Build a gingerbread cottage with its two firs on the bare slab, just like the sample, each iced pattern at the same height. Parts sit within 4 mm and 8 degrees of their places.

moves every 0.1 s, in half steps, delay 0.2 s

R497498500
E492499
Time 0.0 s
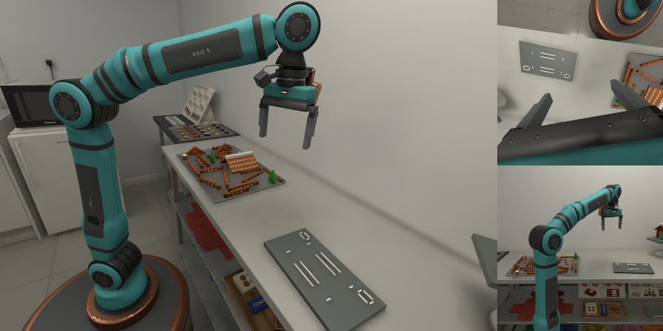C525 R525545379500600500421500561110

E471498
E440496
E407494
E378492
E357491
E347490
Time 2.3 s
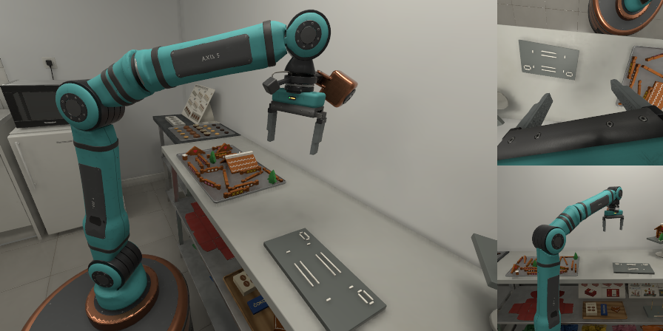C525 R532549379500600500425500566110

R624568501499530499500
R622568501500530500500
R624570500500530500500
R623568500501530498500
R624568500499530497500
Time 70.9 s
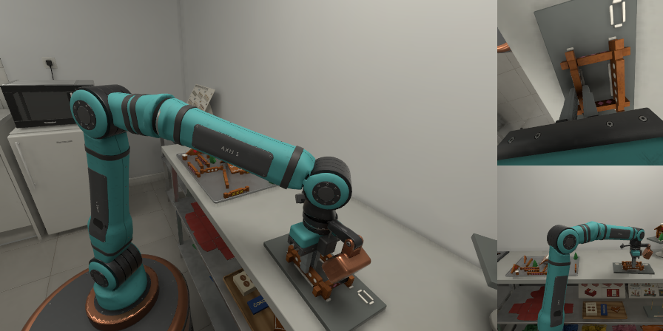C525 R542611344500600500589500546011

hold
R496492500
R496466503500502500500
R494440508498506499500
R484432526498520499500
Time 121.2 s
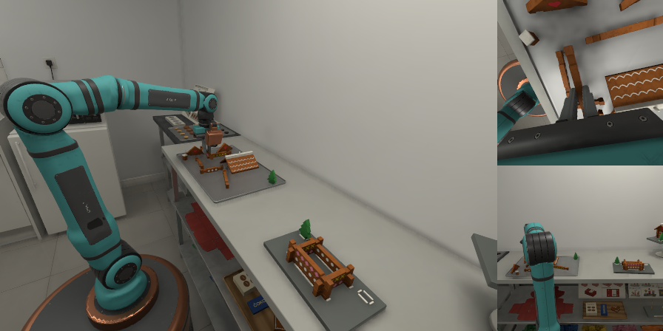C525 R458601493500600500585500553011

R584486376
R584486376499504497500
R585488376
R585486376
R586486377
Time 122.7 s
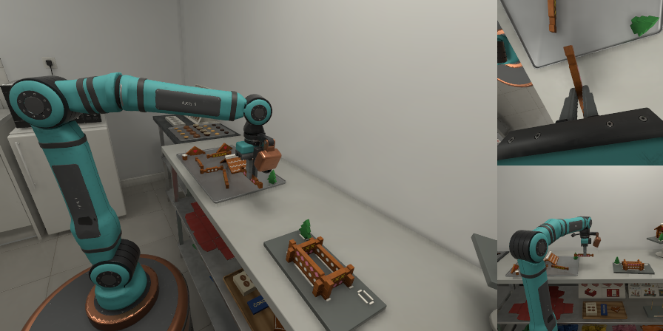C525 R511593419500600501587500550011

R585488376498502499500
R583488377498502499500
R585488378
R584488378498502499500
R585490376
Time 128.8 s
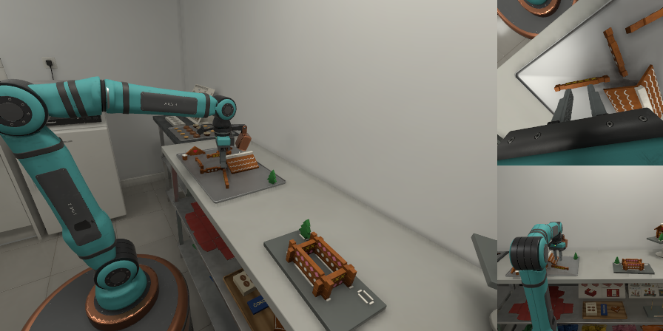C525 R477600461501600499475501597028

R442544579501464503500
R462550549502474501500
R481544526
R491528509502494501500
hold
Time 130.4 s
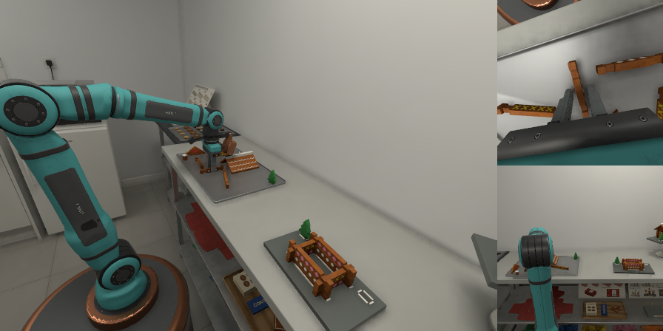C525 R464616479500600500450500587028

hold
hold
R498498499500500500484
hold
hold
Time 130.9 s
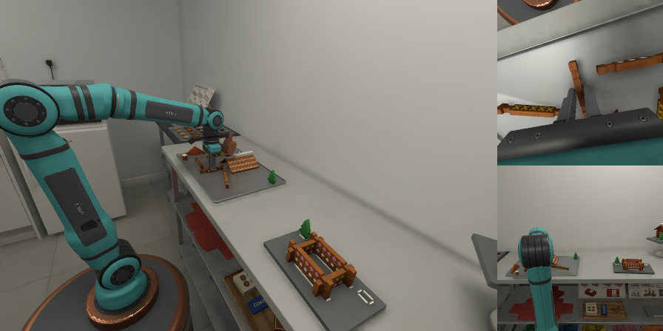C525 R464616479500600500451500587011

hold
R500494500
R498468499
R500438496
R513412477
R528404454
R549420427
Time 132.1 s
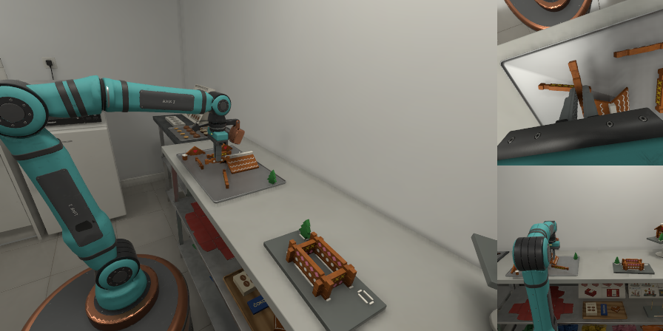C525 R474597465499600501451499587011

R580488377
R580488377498502499500
R578488376
R577488378
R578488379
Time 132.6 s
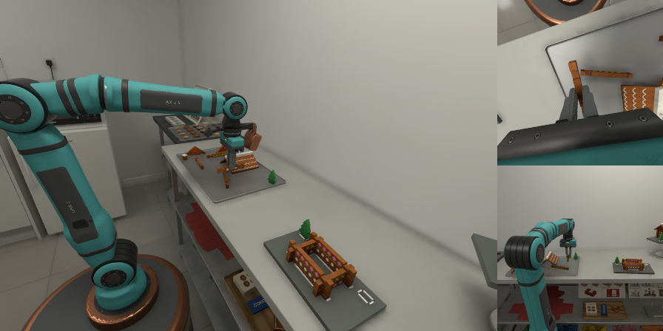C525 R491595440499600501451499587011

R579488377
R579488377496502498500
R579488377
R577488378
R579490379
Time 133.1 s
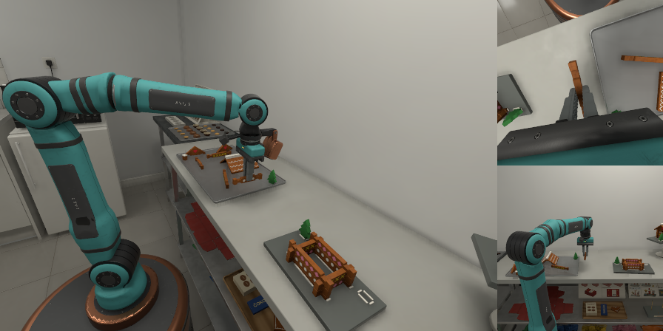C525 R507592415499600501452499588011

R578490379
R578490379
R578490379
R578490379498502499500
R578496379
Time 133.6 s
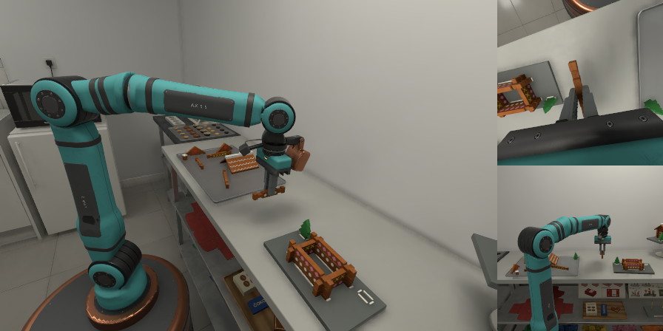C525 R523590391500600500453500588011

R577502380
R570522392
R559540409
R539550439
R519548467
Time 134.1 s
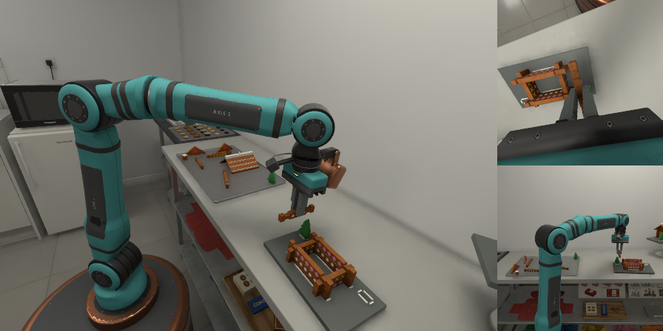C525 R539590367500600500454500589011

R505532487
hold
R498504499
hold
hold
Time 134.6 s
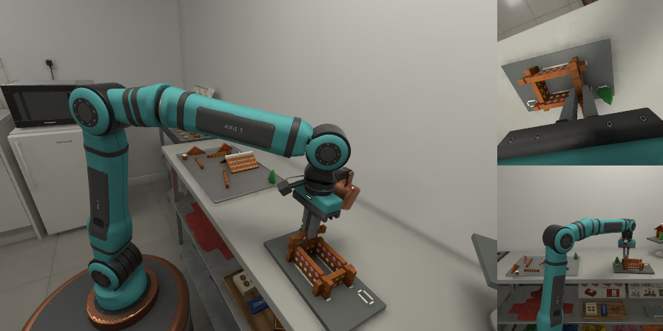C525 R544598359500600500454500589011

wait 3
R496496500
hold
hold
R496506500
R496518500500502500500
R496524500
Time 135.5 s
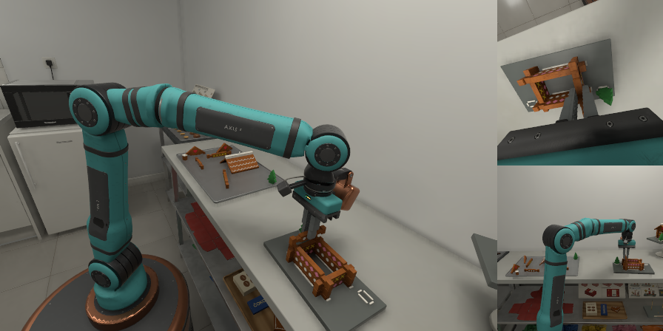C525 R544599359500600500454500589011

R498524499
R498516499
hold
hold
hold
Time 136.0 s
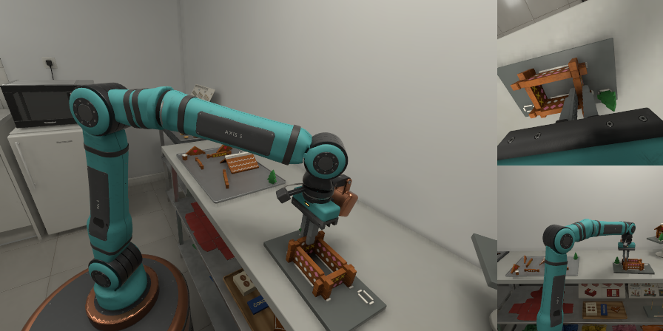C525 R544603359500600500455500589011

R496498500500500500513
hold
hold
hold
R497480501
R495450506500502500500
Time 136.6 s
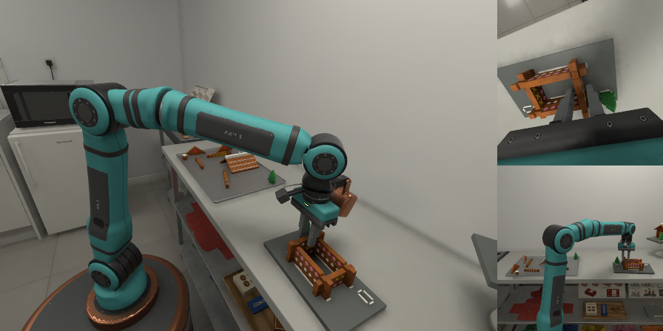C525 R544603359500600500455500589024

R481432524501512498500
R459436555501526498500
R436456585500538500504
R421478605500540500500
R414492615500540500500
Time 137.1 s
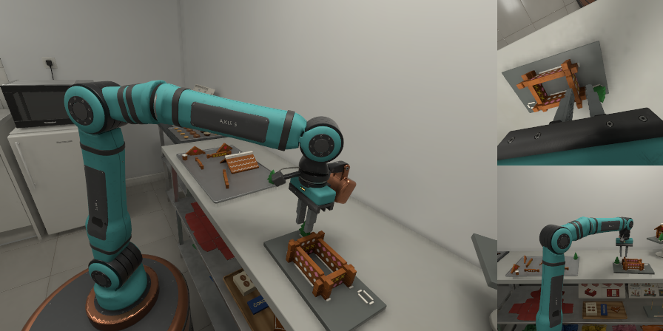C525 R541594364500600500462500593025

R412502617502538501500
R411506618502536500500
R410508620502536500500
R409508619502536500500
R410508621502538500500
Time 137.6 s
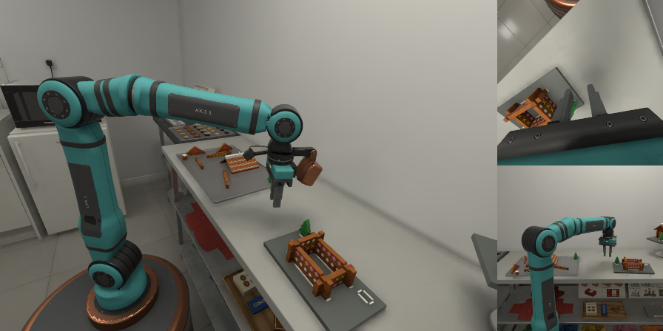C525 R524594388500600500489500599028

R410508619502538500500
R411506620502536500500
R411506619502536500500
R411508621502536500500
R410508620500536500500
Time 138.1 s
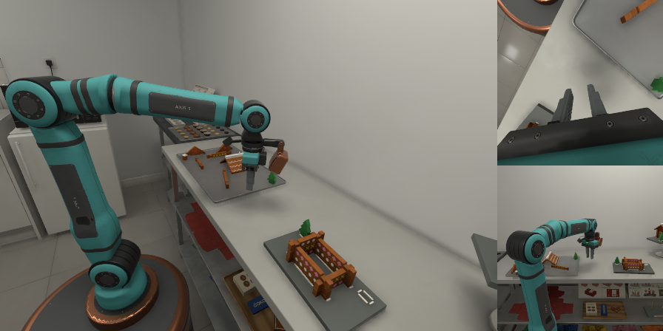C525 R506596412500600500516500599028

R411508620500536500500
R412508620502536501500
R411508620503538501500
R411508621503538501500
R411508620503536501500
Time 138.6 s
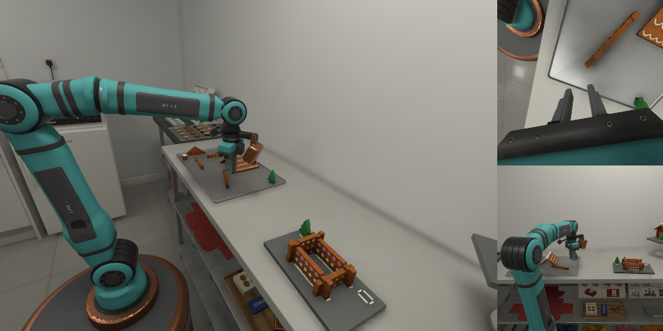C525 R488598437501600499541500591028

R411508620503536501500
R412508620503536501500
R413508621501536502500
R413508620501536502500
R413510622501538502500
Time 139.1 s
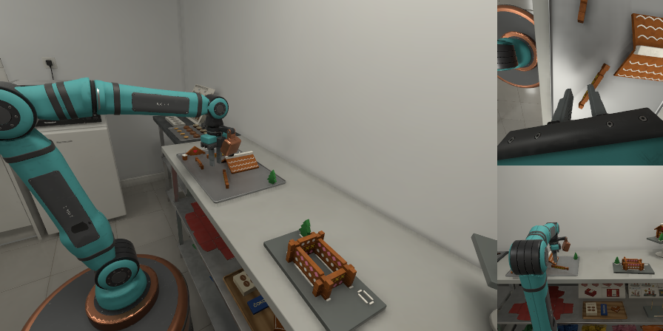C525 R470600462501600499563500578028

R412510622503538500500
R416518616503538500500
R424530603502540501500
R443542580503534502500
R464546551503524502500
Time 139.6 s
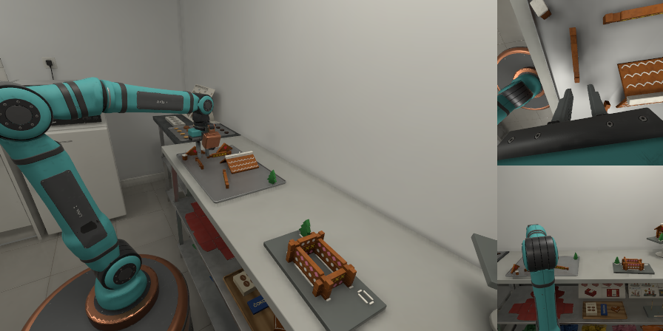C525 R452603486501600499582499558028

R482538527
R492524510
hold
hold
R498498499500500500500
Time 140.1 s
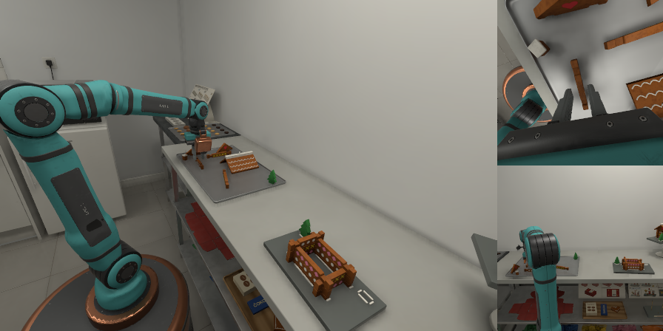C525 R446611495501600500589499546028

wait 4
R501498498
R502498496
hold
hold
hold
R500512500
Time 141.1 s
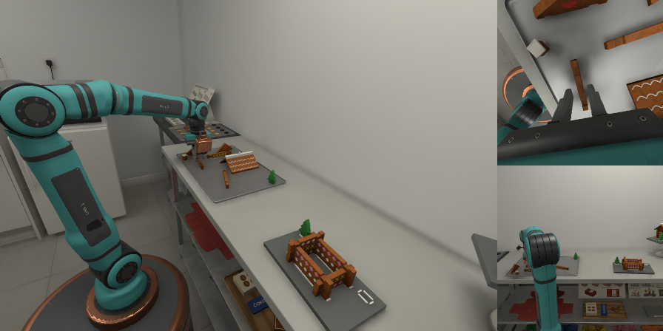C525 R447611495500600500589500546028

R500526500
R500530500
R499522497
R499510497
hold
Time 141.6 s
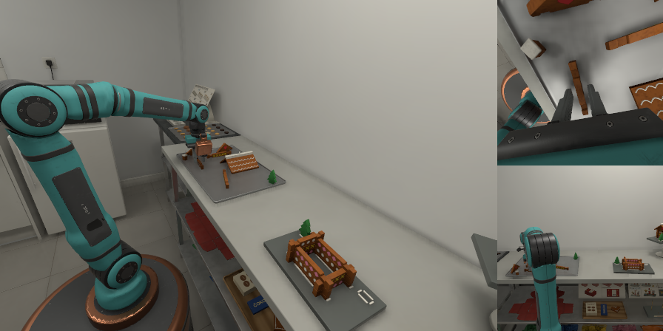C525 R447615495500600500589500546028

hold
R498498499500500500488
hold
hold
hold
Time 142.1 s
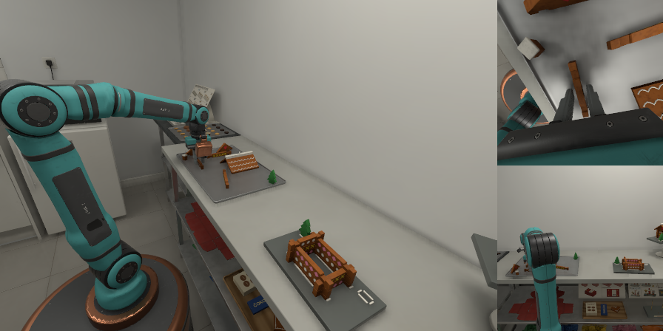C525 R447616495500600500589500546016

R499498497500500500484
hold
hold
hold
R500480500
R501450498
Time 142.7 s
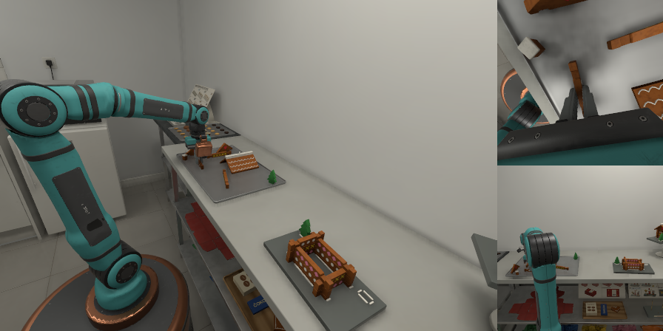C525 R447616495500600500589500546011

R509424482500494500500
R529414454500480500500
R550424422500470500500
R569444399500464500500
R577464386500466500500
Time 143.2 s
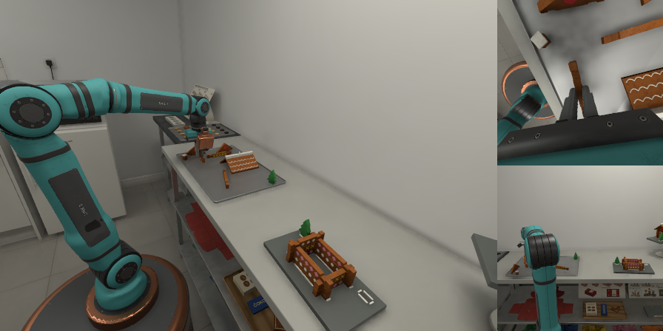C525 R449604491500600500586500551011

R581478379498466499500
R584484375498468499500
R583486374497468497500
R583486372499468499500
R583488373497468497500
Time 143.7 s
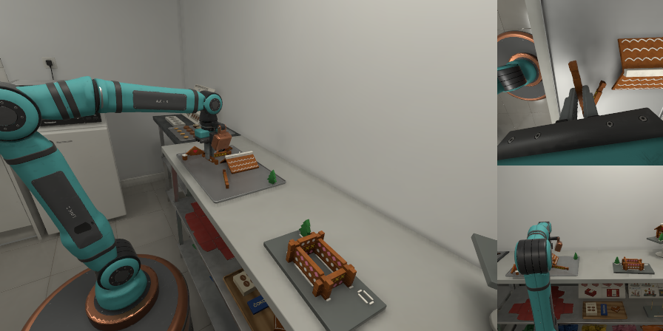C525 R465598468499600501571500571011

R585486373499468498500
R584488374498468497500
R585486375499466498500
R584486373499466498500
R585486373497468499500
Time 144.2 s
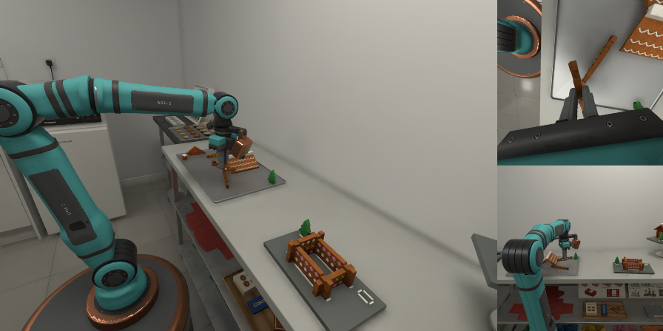C525 R483595443500600501553499585011

R584486372497468499500
R585488374497468499500
R583488372497468499500
R584488374497468499500
R584486373497468499500
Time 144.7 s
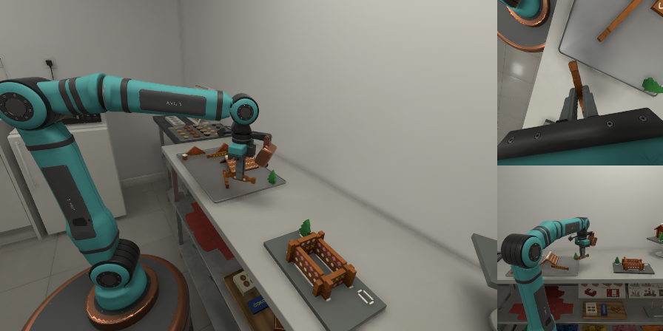C525 R500592418500600501532499595011

R585488374498466499500
R584488374500466498500
R583490373500468498500
R582490374498468498500
R584492374498468498500
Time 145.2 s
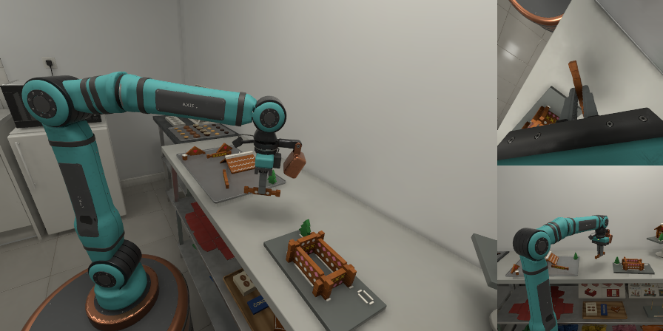C525 R518590392500600501509499600011

R585496374498466500500
R585498374498468500500
R583502374498468500500
R582504375498468500500
R581506376498466500500
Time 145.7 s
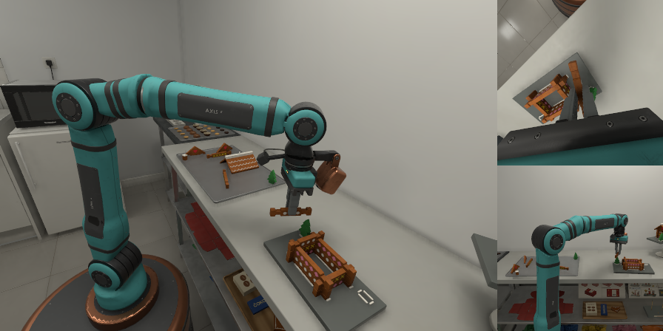C525 R535589367500600501486499599011

R579514380500464500500
R575526388501462498500
R559538410499466497500
R538546440498476499500
R518540469498486499500
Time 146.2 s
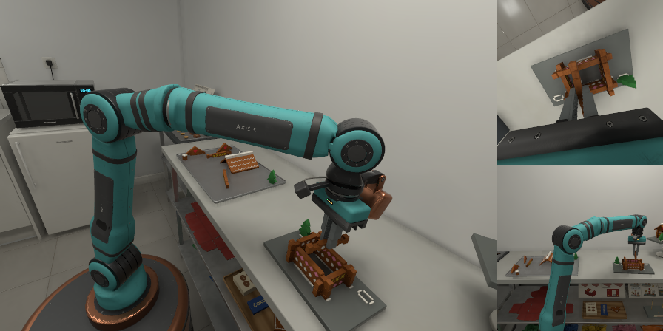C525 R552592342500600501462499592011

hold
hold
hold
hold
hold
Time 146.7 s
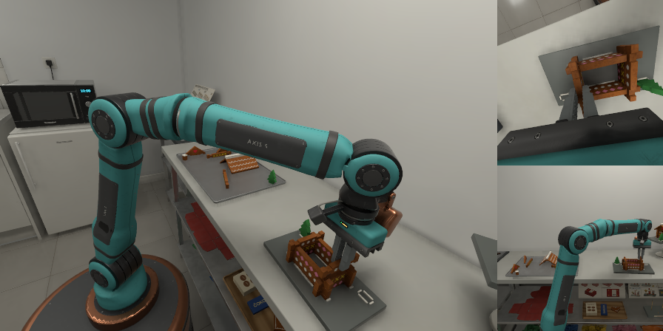C525 R556599337500600500454500589011

hold
R496498500
hold
R495496502
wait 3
R498498499
R498500499
R496508498
R495518497
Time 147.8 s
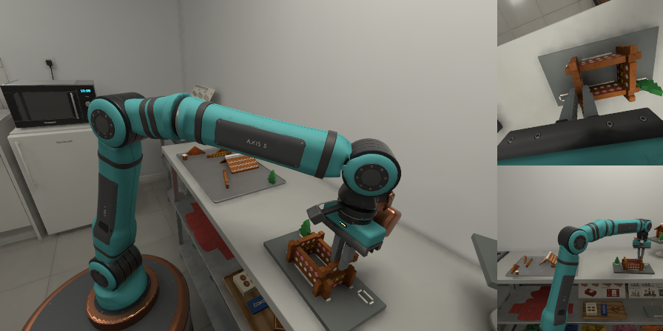C525 R556599337500600500454500589011

R495524497
R496522498500500500500
R497516501
hold
hold
